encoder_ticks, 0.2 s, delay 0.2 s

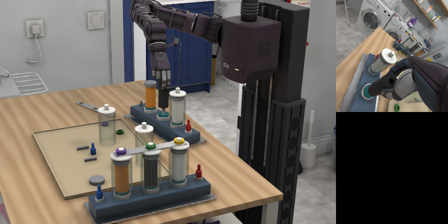R joints 109 48 -102 125 96 -48 10, 408 -34 174, 1 1 -100, 38 93 1, 30, tips 12 14 104, 20 56 105, 5 56 105, -9 36 47, -18 35 42. Torso joints 669. Base. Camera 1463 1525 847, -52 -76 -38, -83 56 1
3294,2592,885,3468,3139,1506,2158,30,12,14,104,20,56,105,5,56,105,-9,36,47,-18,35,42,669,0,0,2048

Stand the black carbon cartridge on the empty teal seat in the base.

3280,2591,882,3460,3143,1510,2148,15,13,31,101,19,48,103,5,49,102,-9,36,47,-18,35,42,669,0,0,2048
